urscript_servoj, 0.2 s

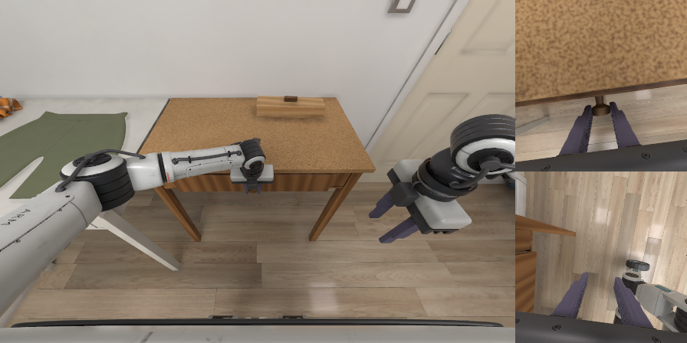R joints 82 76 -85 133 -94 89 -33, 324 -295 883, 0 0 -100, -100 0 0, 50. L joints 68 9 -93 72 58 -72 69, 537 17 722, 24 0 -97, 1 -100 0, 33. Torso joints 335. Base. Head 0 50. Camera 145 0 1300, 64 0 -77, 0 -100 0
servoj([1.4252, 1.3221, -1.4844, 2.3210, -1.6358, 1.5527, -0.5761]) # right
rq_move(156) # right
servoj([1.1919, 0.1638, -1.6232, 1.2496, 1.0195, -1.2598, 1.2000]) # left
rq_move(189) # left
set_torso([0.335])
set_base([0.000, 0.000, 0.0000])
set_head([-0.0008, 0.8744])

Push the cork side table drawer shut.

servoj([1.4247, 1.3196, -1.4848, 2.3162, -1.6350, 1.5527, -0.5783]) # right
servoj([1.1937, 0.1448, -1.6182, 1.1916, 1.0097, -1.2338, 1.1701]) # left
rq_move(254) # left
set_base([0.000, 0.000, 0.0001])
set_head([0.0020, 0.8734])
